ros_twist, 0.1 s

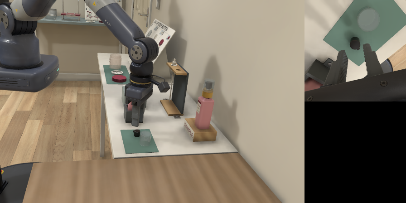R 534 -288 58, 0 0 -100, -34 -94 0, 29. Base. Camera 533 -1089 464, 5 92 -39, 100 -1 9

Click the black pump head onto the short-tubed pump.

twist: {linear: {x: 0.000, y: 0.000, z: -0.050}, angular: {x: 0.00, y: 0.00, z: 0.00}}
gripper: {position: 0.029}
cmd_vel: {linear: {x: 0.000, y: 0.000}, angular: {z: 0.00}}
